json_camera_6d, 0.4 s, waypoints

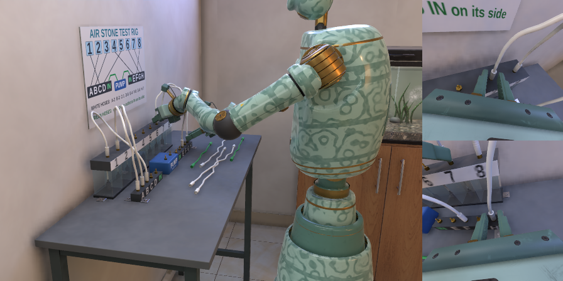R -92 -15 1675, -87 47 18, 5 -27 96, 22. L -211 -85 1582, -62 30 72, 70 -20 69, 22. Base. Camera 1304, 0 -96 -28
{"right": {"position": [-0.092, -0.015, 1.675], "rotation": [-0.499, -0.840, -0.213, 0.050, -0.273, 0.961], "gripper": 0.022}, "left": {"position": [-0.211, -0.085, 1.582], "rotation": [-0.354, -0.931, 0.084, 0.696, -0.202, 0.689], "gripper": 0.022}, "base": [0.000, 0.000, 0.000]}

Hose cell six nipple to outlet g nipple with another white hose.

{"right": {"position": [-0.026, -0.039, 1.664], "rotation": [-0.613, -0.715, -0.335, -0.072, -0.371, 0.926], "gripper": 0.022}, "left": {"position": [-0.108, -0.113, 1.470], "rotation": [-0.358, -0.892, 0.276, 0.756, -0.104, 0.647], "gripper": 0.022}, "base": [0.000, 0.000, 0.000]}
